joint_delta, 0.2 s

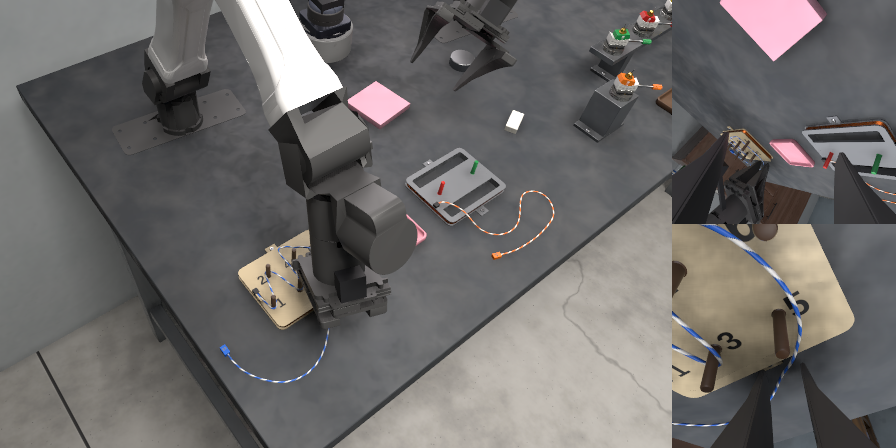R joints 4 24 100 36 96 17, 466 -274 16, 35 -8 -93, 24 97 1, 24. L joints 41 -10 124 32 66 7, 250 38 110, 13 -64 -75, 69 61 -40, 75. Camera 743 -493 651, -48 37 -80, 53 84 7

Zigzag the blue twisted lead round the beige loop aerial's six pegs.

R494499502499505498476
